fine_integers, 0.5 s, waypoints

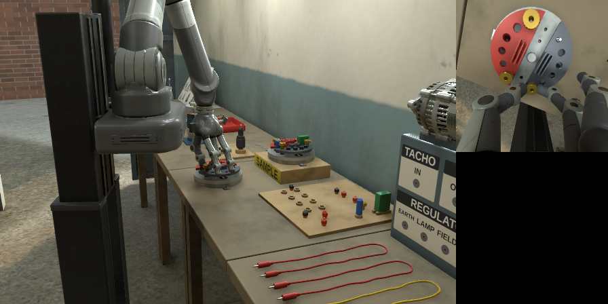R 213 325 879, 0 -1 -100, 67 -74 1, 15, tips 0 -20 174, 30 95 176, 0 18 176, -30 95 176. Base. Camera 256 -1108 1353, 2 96 -29, 100 -3 -1
21337,32457,87882,29259,11232,-16,1544,0,-2046,17379,3034,9525,17581,0,1828,17569,-3034,9523,17568,0,0,0

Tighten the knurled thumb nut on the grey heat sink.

21295,32547,88074,31118,3967,28,27,0,1640,15266,3034,9484,17599,0,-3679,13566,-3034,9482,17586,23,0,-8
